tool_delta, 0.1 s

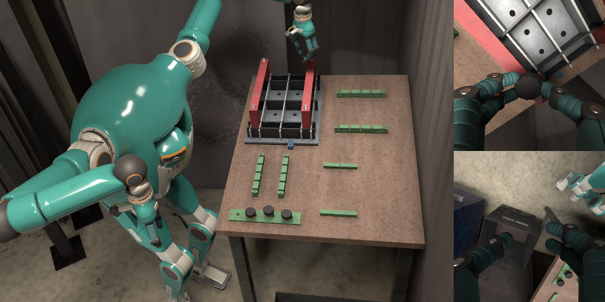R -327 1009 767, 0 100 0, -22 0 97, 39, tips 0 -29 146, 12 27 147, -12 27 147. L 129 1058 1547, 0 100 0, -60 0 80, 23, tips 0 21 144, 12 -19 146, -12 -19 146. Base. Camera 1267, -10 69 71, 99 14 0

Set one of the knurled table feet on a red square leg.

R500500500500500500501t500500500i500500500m500500500 L460519504501499472485t500469484i500526488m500526488 B500500500
